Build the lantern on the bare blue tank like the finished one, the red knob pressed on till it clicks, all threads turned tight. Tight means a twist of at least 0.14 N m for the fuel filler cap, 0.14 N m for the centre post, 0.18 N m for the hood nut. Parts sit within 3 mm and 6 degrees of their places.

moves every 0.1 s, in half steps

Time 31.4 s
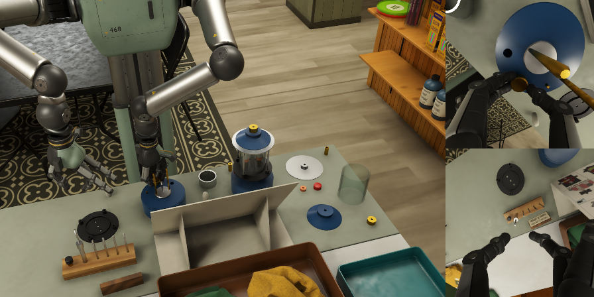C539 R393711471500600500600500492032t500474645i523603629m500524646r477603629e338611510 L433769539500600500469500405023t500520645i523485646m500479646r477403634e496661542

Li500509497r500505504e502496500
Lt500490497i500507498m500509498r500507505
L502502502500510500500t500491497i500506498m500508498r500507504
L503502505500550500500t500492498i500505498m500507498r500505504
L502502509498594500500r500505503
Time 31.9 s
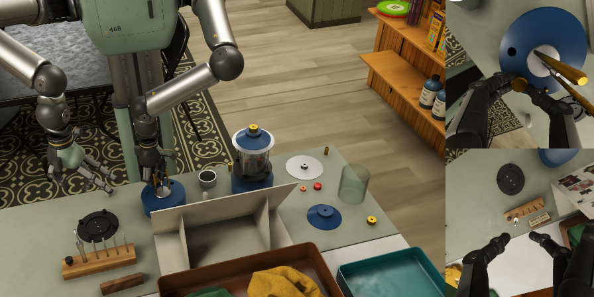C539 R393711471500600500600500491032t500474645i523603629m500524646r477603629e338611510 L433769539500600500465500406023t500520644i523486646m500479646r477412640e496660541

L504502509498614500500t500491497i500506498m500508498r500507504
L507502507498618500500t500490497i500507498r500504502
L509502508498620500500t500488496i500508497m500510497r500503501e483450484
L509502506500612500500t500491497i500506498m500508498r500501500
L506502503500570500500t500497499i500502499m500502499r500499500
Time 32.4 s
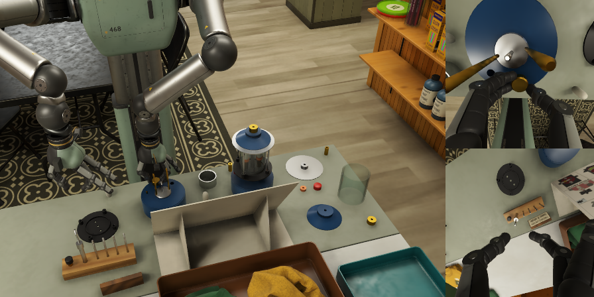C539 R393711471500600500600500491032t500474645i523603629m500524646r477603629e338611510 L434769540500600500401500485022t500520645i523486646m500480646r477417643e490650538

L504502503t500501500i500499500m500499500
Li500499500m500499500
Lt500501500i500499500m500499500
Lt500501500i500499500m500498500
Lt500503500i500496500m500496500
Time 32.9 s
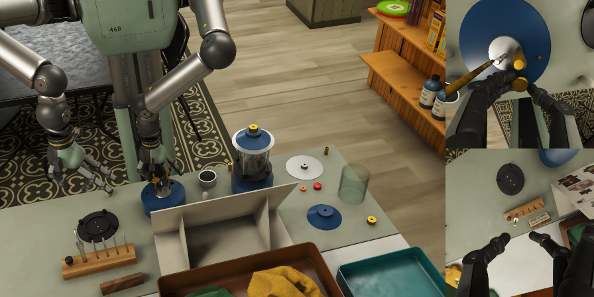C539 R393711471500600500600500492032t500474645i523603629m500524646r477603629e338611510 L434769540499600500400499497026t500522645i523484646m500478647r477416643e490649537

Lt500505500i500491500m500495500r500494496
Lt500505500m500497500r500488492
L502502502t500503500m500499500r500487491
Lm500501500r500488491
Li500498501r500494495
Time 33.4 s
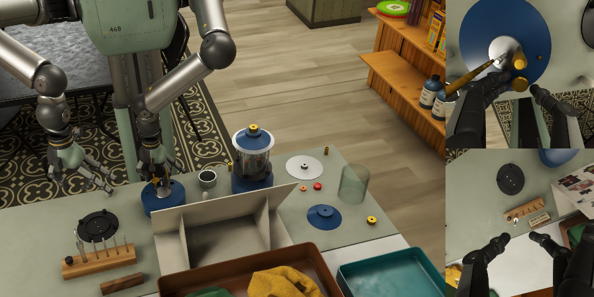C539 R393711471500600500600500492032t500474645i523603629m500524646r477603629e338611510 L434769540499600500400499496035t500527645i523476646m500474647r477402633e490649537

L502502502r500496496
Lr500496497
Li500498501
L500502500500474500500
L498502500500426500500
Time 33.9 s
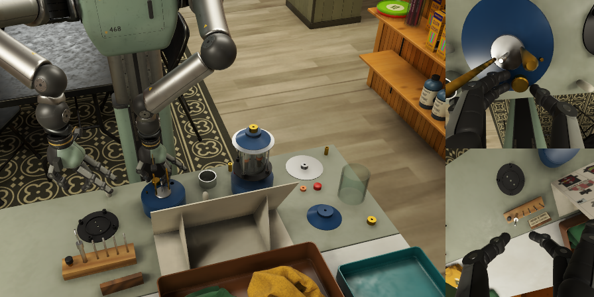C539 R393711471500600500600500491032t500474645i523603629m500524646r477603629e338611510 L434769540500600500402500482034t500527645i523475647m500475647r477398630e491649538

L494502499502392500500
L494502497502382500500i500500499
L497502495500380500500t500496500i500504500m500503500
L497502495500380500500t500495500i500506500m500505500
L499502496500406502500t500495500i500505500e513518509
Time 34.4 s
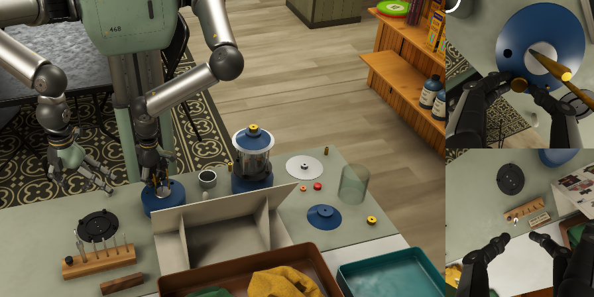C539 R393711471500600500600500491032t500474645i523603629m500524646r477603629e338611510 L433770539500600500469500405029t500524645i523478647m500478647r477398630e496661542

L500500498500456502500t500495500i500506500m500505500
L500500500500490500500t500495500i500505500m500500499
Lt500497499i500502499m500503499r500501500
L501502504500528500500t500494498i500504498m500507498r500505504
L502502509498576500500t500491496i500506497m500511497r500506505
